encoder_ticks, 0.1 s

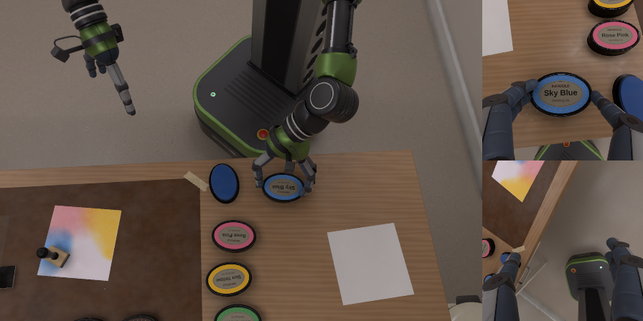R joints -17 4 90 45 -64 103, 537 1 161, 24 16 -96, -15 -97 -20, 126, tips 0 -75 146, 12 74 147, -12 74 147. L joints 35 -13 87 47 -57 56, 426 388 41, 38 31 -87, 56 -83 -5, 83, tips 0 51 146, 12 -45 148, -12 -54 147. Torso joints 762. Camera 678 488 860, -27 -24 -93, -67 75 0
1859,2095,3074,2560,1317,3218,126,0,-75,146,12,74,147,-12,74,147,2450,1898,3039,2586,1395,2688,83,0,51,146,12,-45,148,-12,-54,147,762

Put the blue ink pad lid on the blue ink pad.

1859,2095,3073,2560,1317,3218,126,0,-75,146,12,74,147,-12,74,147,2473,1941,3025,2602,1197,2535,68,0,23,143,12,-28,146,-12,-24,145,762
